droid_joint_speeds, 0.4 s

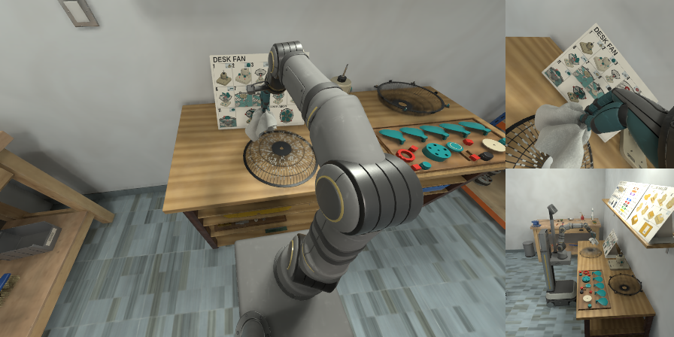R joints 24 0 26 90 -3 53 4, 511 28 197, 0 0 -100, 100 -1 0, 0, tips 19 42 102, 19 53 107, 5 35 101. Torso joints 418. Base. Head -9 53. Camera 13 148 533, 60 -9 -79, -15 -99 0

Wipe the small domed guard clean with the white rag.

[0.02, -0.06, -0.05, 0.56, 0.07, -0.50, -0.07, 1.00, 0.000, 0.000, 0.000, 0.000, 0.000, 0.000, 0.000, 0.000, 0.000, 0.000, 0.000, 0.000, 0.000, 0.00, 0.00]
